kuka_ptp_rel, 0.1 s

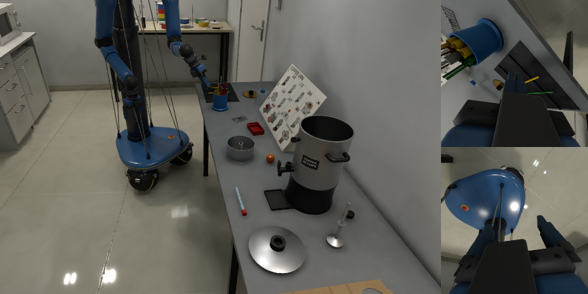R joints 10 -35 99 0 -73 -5, 136 -225 636, -15 3 -99, -9 -100 -2, 94. L joints -36 8 96 -29 -89 -71, 515 32 851, 48 25 -84, -87 29 -41, 5. Torso joints 685. Base. Camera 1500 -1276 1520, -46 69 -56, 82 57 3

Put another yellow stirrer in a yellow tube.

L: PTP_REL {A1 1.01, A2 -0.14, A3 3.19, A4 2.71, A5 0.07, A6 6.40}
L: GRIP(0.0)
